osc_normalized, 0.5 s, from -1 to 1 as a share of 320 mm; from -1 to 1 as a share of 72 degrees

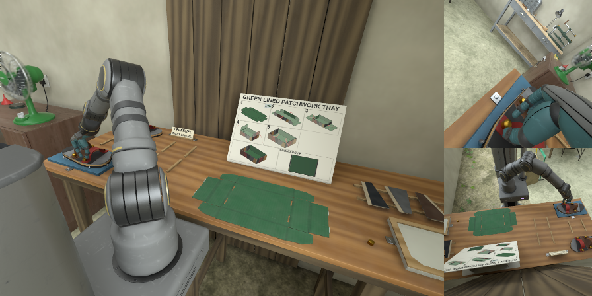R 308 496 59, 0 0 -100, 1 100 0, 10, tips 13 23 104, 13 56 106, 5 37 61. Base. Camera -203 -263 486, 84 31 -45, 36 -93 3

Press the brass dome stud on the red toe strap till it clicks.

[0.000, 0.000, 0.000, 0.000, 0.000, 0.000, 0.93, 0.000, 0.016, 0.000, 0.000, -0.016, 0.000, 0.000, 0.000, 0.003, 0.000, 0.000, 0.000]
